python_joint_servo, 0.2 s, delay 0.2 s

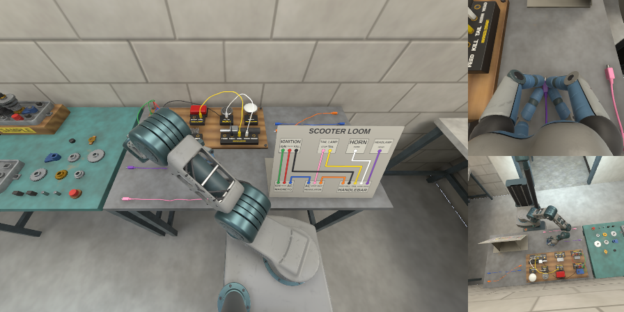R joints -62 2 44 98 56 64 -123, 396 278 877, 2 -67 -74, -72 51 -48, 16, tips 0 -17 156, 13 0 155, 0 18 157, -20 0 157. Torso joints 576. Base. Head 2 56. Camera 11 166 1536, 55 2 -83, 3 -100 0
arm.servo_j([-1.076, 0.036, 0.769, 1.718, 0.971, 1.123, -2.139])
arm.gripper.move(0.016)
arm.move_thumb(0.000, -0.017, 0.156)
arm.move_index(0.013, 0.000, 0.155)
arm.move_middle(0.000, 0.018, 0.157)
arm.move_ring(-0.020, 0.000, 0.157)
torso.move(0.576)
base.move(0.000, 0.000, 0.000)
head.move(0.032, 0.982)

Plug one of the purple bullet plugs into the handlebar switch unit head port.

arm.servo_j([-1.028, -0.059, 0.739, 1.643, 1.178, 1.206, -2.331])
arm.gripper.move(0.001)
arm.move_middle(0.000, 0.013, 0.155)
arm.move_ring(-0.017, 0.000, 0.155)
